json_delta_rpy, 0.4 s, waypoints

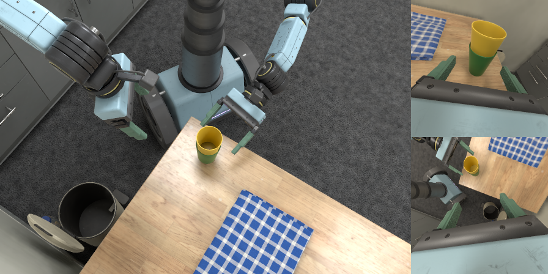R 402 -385 1074, 16 31 -94, 88 -47 0, 88. L 441 -203 829, 28 -90 -34, -95 -30 1, 102. Camera 732 -460 1737, -31 23 -92, 48 87 5

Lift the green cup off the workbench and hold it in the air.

{"right": {"position": {"x": 0.1, "y": 0.0, "z": 0.0}}, "left": {"position": {"x": 11.1, "y": -44.3, "z": -17.0}, "rotation": {"roll": 0.1, "pitch": 0.0, "yaw": 0.1}, "grip": 0.79}}
